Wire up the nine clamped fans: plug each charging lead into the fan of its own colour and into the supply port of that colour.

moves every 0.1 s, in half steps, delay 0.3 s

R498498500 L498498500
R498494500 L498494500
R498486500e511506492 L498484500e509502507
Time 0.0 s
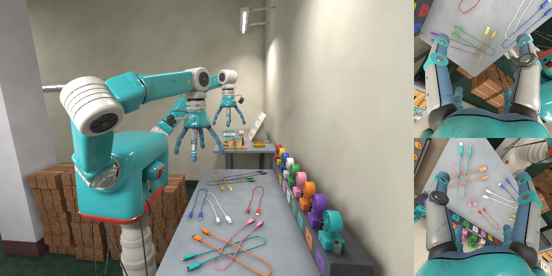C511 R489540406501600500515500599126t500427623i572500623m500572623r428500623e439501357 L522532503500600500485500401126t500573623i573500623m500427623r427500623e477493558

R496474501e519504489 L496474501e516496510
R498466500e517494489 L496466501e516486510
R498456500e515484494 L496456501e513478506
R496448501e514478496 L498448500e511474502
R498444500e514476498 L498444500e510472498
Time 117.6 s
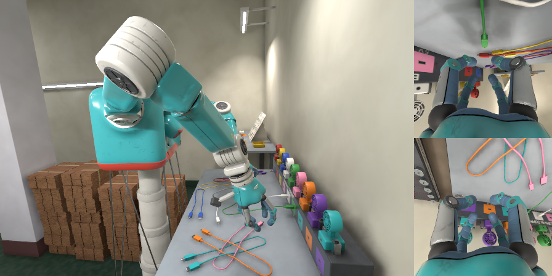C511 R528582369536593506556474579035t500476623i525500623m500524623r476500623e467483333 L544599488542571557413550502034t500525623i522500623m500478623r479500623e515520518

Lt500506504i513500506m500487506r487500506
R498498500 Lt500504503r489500505
Lt500506504
hold
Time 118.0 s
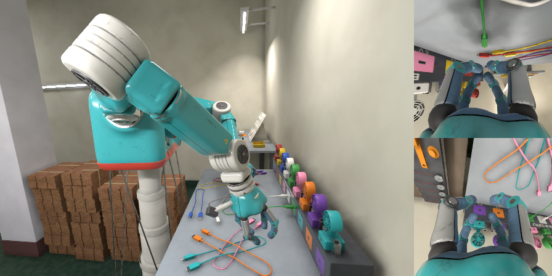C511 R526581361534594506555475580035t500476623i525500623m500524623r476500623e461484331 L544599488542571557413550501011t500515619i508500617m500491618r492500617e515520518

Li503500501
hold
hold
hold
hold
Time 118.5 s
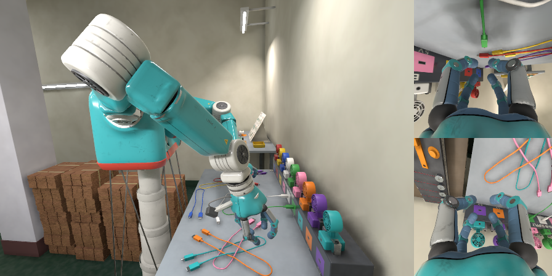C511 R526582361534594506555476580035t500476623i525500623m500524623r476500623e461484331 L544599488542571557413550502030t500522623i521500623m500479623r479500623e515520518

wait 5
L500496500
hold
hold
hold
L500522510500496500500
L503548516500494500500
L501552512500496500500
L498540504500498500500t500498500i498500500m500502500r502500500
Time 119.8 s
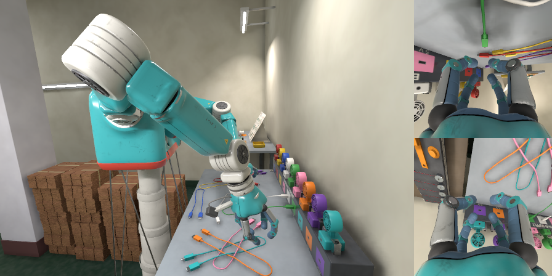C511 R526581361534594506555476580035t500476623i525500623m500524623r476500623e461484331 L544600489541571557413550500030t500522623i521500623m500479623r479500623e515522518

L498526502t500492497i489500495m500510496r511500495
L498514500t500498500i498500500m500502500r502500500
Lt500491496i487500494m500512495r513500494
Lt500490495i484500492m500515492r515500492
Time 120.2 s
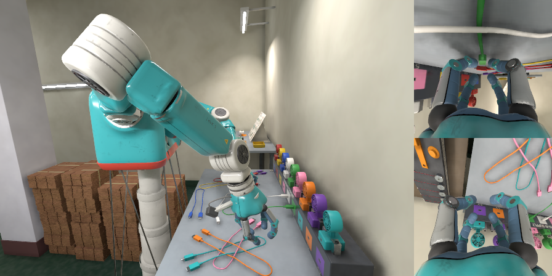C511 R526582361534594506555476580035t500476623i525500623m500524623r476500623e461484331 L545610490540571558413550498028t500520623i520500623m500479623r480500623e512528517

Lt500487493i479500488m500519489r519500489
Lt500478485i470500476m500525480r525500480
L500494500t500472478i464500465m500528473r528500473
L500484500t500472477i463500463m500528472r527500472
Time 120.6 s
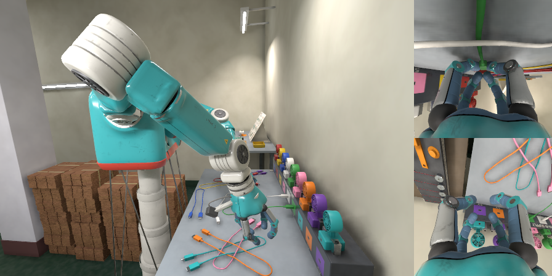C511 R526582361534594506555476580035t500476623i525500623m500524623r476500623e461484331 L545611490540571558413550499009t500515621i513500621m500493617r494500616e511529516

L498472500t500472477i461500461m500529471r528500471
L498460500t500471477i461500460m500530471r528500471
L498454500t500471476i460500458m500530469r529500469e514466505
L500468500i460500456m500531468
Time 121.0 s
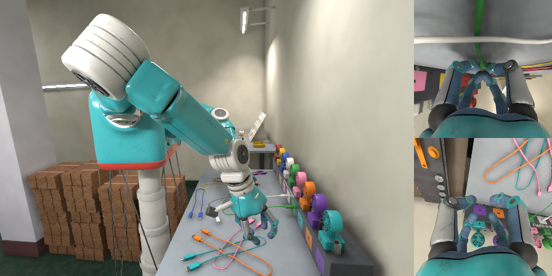C511 R526582361534594506555476580035t500476623i525500623m500524623r476500623e461484331 L545608490540571558413550499006t500513620i513500620m500494616r497500615e512528517

L498486500t500470475i459500455m500531467r529500467
hold
hold
hold
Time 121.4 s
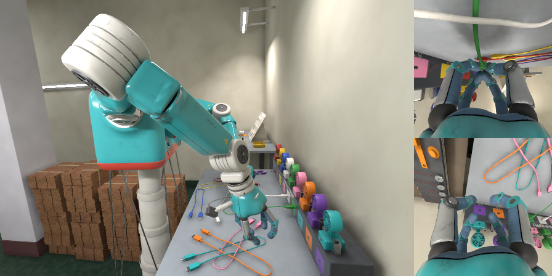C511 R526582361534594506555476580035t500476623i525500623m500524623r476500623e461484331 L545602490540571558413550499006t500513620i513500621m500494616r497500615e514523518

hold
L501476488500516500500
L503452474500532500500
L506448458500544498500
L508458444502552498500
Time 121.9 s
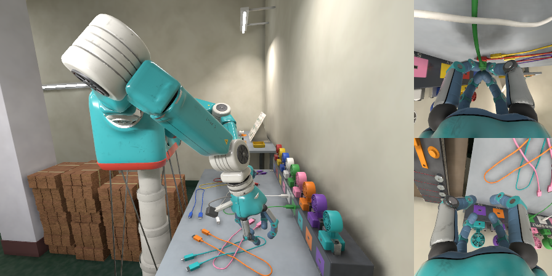C511 R526582361534594506555476580035t500476623i525500623m500524623r476500623e461484331 L545602490540571558413550500006t500513620i513500621m500494616r497500615e515521519

L509466434502558500500e501460482
L511470429500562500500e501460488
L515472429500564500500e502464494
L521474433500564498500i460500453e502466498
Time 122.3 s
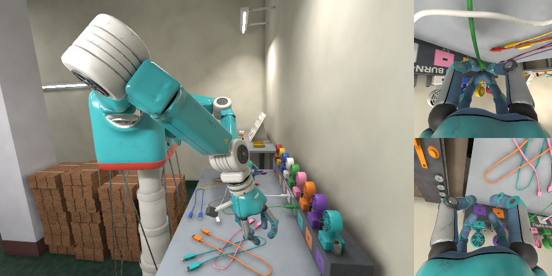C511 R526582361534594506555476580035t500476623i525500623m500524623r476500623e461484331 L547592479558570541419550530006t500513620i513500621m500494616r497500615e516512517

L533480439500560498500e502474504
L546488448500556500500e505482512
L557500468500550500500
L561508485500542500500
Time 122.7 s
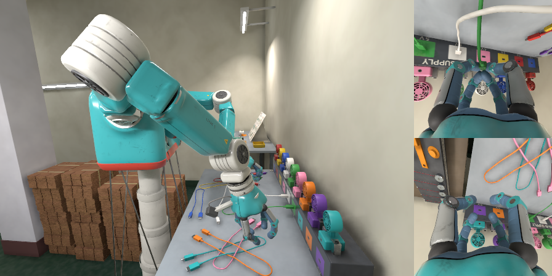C511 R526581361534594506555476580035t500476623i525500623m500524623r476500623e461484331 L551587463571570509442550564006t500513620i513500621m500494616r497500615e517504516

L558506492498526500500
L548504494
R498498500 L528500495
hold
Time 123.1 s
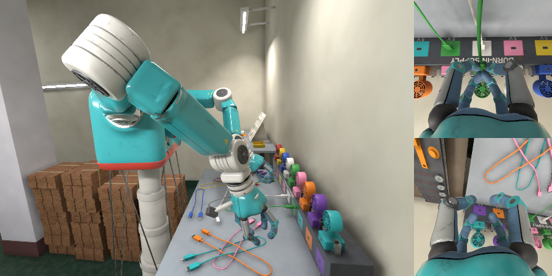C511 R526582361534594506555476580035t500476623i525500623m500524623r476500623e461484331 L562587457570570487465550579006t500513620i513500621m500494616r497500615e518504520

hold
hold
Lt500471476
hold
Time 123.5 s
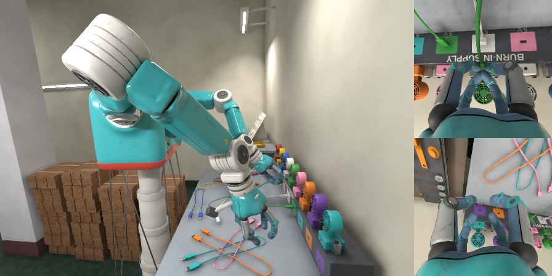C511 R526582361534594506555476580035t500476623i525500623m500524623r476500623e461484331 L569588455569570483468550580006t500513620i513500621m500494616r497500615e518506520

hold
L502498498
L504498494500502500500
L504498494
L506498498
L506498500
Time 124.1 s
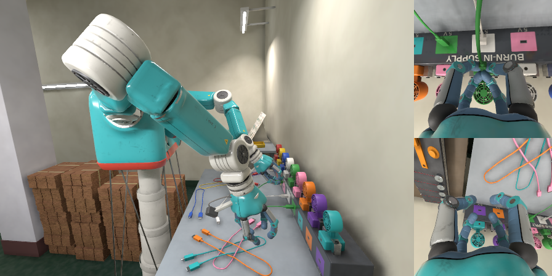C511 R526582361534594506555476580035t500476623i525500623m500524623r476500623e461484331 L569588455569570483468551580006t500513620i513500621m500494616r497500615e518506520

L506498500t500471477i460500452
L508496500e500500492
L512496497e498498490
L518496497
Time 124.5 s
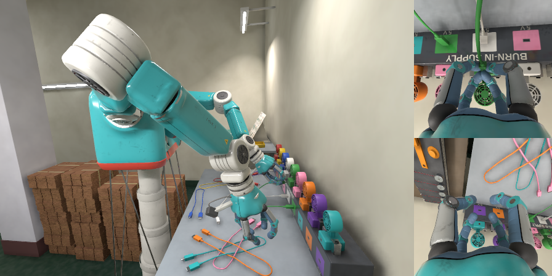C511 R526582361534594506555476580035t500476623i525500623m500524623r476500623e461484331 L571589454569570483469550581006t500513620i513500621m500494616r497500615e517507519

L520496497
L516496499
hold
hold
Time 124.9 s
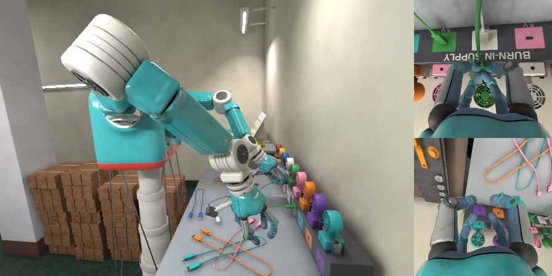C511 R526581361534594506555475580035t500476623i525500623m500524623r476500623e461484331 L573589454569571483469550581006t500513620i513500621m500494616r497500615e517508518

L514494499500500494500
L516494499500500490500
L518494501500498490500
L516496501498498490500
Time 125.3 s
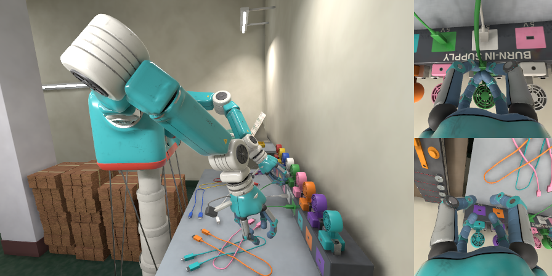C511 R526581361534594505555476580035t500476623i525500623m500524623r476500623e461484331 L574589454569570482469551581006t500513620i513500621m500494616r498500615e517508518

L516494501497500488500
L518496499500500490500
L520496499
Lt500469473i460500455
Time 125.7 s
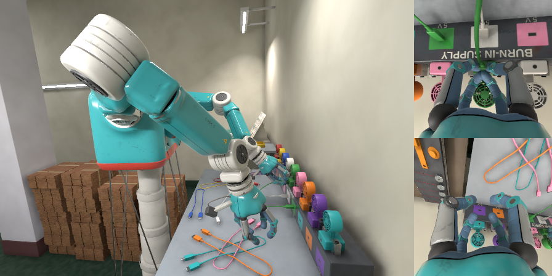C511 R525581362534594505555476580035t500476623i525500623m500524623r476500623e461484331 L574588454573566482472553580006t500513620i513500621m500494616r498500615e517509517

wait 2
Rt500497501i503500502m500503501r496500501
Rt500486504i518500504m500514504r485500503
Rt500470504i543500501m500531504r459500502
Rt500462500i560500489m500542500r443500492
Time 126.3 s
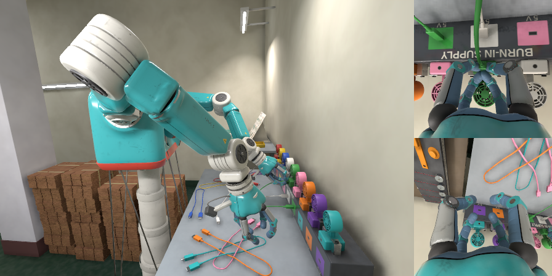C511 R525581362534594505555475580035t500476623i525500623m500524623r476500623e461484331 L575588454574565482473553580006t500513620i513500621m500494616r498500615e517509517

Rt500467496i549500487m500537496r448500487
Rt500478495m500523495
Rt500489497i514500491r484500491 Lr528500467
Ri510500492r490500493 Lm500530467r527500467
